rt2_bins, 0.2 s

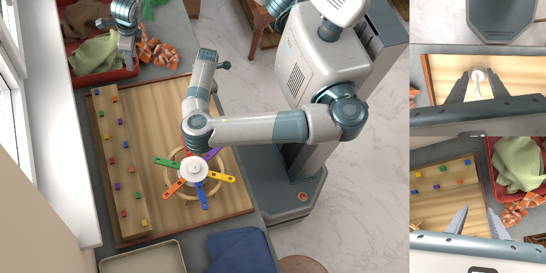R 611 -275 223, 0 0 -100, -36 -93 0, 52. L 361 -173 28, 0 0 -100, -17 99 0, 50. Base. Camera 717 677 1465, -20 -42 -89, -95 29 7

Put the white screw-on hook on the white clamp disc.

0 128 128 128 128 128 128 152 128 128 128 129 129 128 209 128 128 128
